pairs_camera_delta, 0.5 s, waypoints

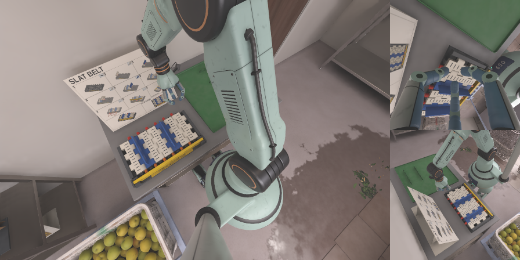R -96 -154 646, 21 57 79, 51 62 -59, 27, tips 0 -22 147, 18 11 146, -19 11 147. Base. Head -34 68. Camera 1481, 0 -38 -92

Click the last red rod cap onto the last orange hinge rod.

done
